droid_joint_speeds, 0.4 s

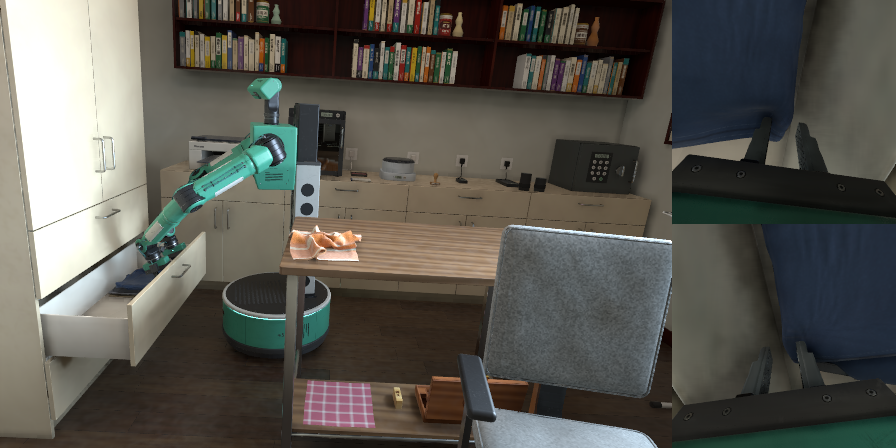R joints 57 7 -109 58 95 -63 -27, 481 -8 69, -39 9 -92, 89 -22 -40, 30. L joints 61 19 -113 56 95 -68 -64, 534 194 71, -38 8 -92, -90 21 39, 30. Torso joints 485. Base. Camera 237 2192 909, -23 -94 -26, -97 22 6

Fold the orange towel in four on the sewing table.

[0.16, 0.12, 0.00, 0.34, -0.05, -0.03, 0.22, 0.73, 0.19, 0.14, -0.04, 0.35, -0.01, 0.00, 0.18, 0.73, 0.002, 0.000, 0.000, 0.000]
